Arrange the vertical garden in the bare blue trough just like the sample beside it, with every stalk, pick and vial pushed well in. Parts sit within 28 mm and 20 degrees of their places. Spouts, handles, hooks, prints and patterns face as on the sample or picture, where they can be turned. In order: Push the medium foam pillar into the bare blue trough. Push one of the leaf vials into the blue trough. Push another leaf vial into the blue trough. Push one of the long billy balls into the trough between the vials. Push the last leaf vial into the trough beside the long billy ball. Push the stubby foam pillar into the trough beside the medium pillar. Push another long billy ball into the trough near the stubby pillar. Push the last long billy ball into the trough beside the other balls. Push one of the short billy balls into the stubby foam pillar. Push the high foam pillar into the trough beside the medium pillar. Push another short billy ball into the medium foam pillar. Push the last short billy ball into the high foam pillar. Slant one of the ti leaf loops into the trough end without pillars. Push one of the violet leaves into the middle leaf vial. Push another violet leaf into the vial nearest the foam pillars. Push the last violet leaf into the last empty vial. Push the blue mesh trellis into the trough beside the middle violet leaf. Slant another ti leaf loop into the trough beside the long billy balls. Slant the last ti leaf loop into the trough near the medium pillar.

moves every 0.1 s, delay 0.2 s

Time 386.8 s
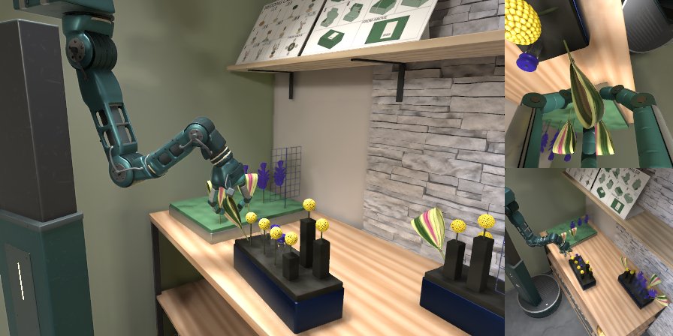C512 R485577486502593537407488534034t500475651i524514651m479512650e413553491

R500474490i507504501
R501472490t500496501
R501470499500501500500m498501500
R502468513500502500500
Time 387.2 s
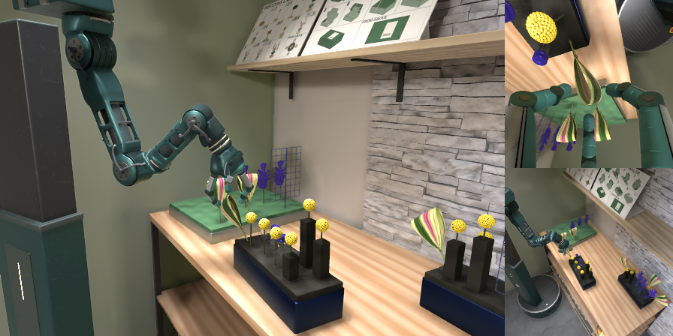C512 R485567482503593537407489534057t500462652i532519652m469518652e418551488

R503472529499504500500
R504480543499506499500
R505488552499508499500
R505494556498509499500
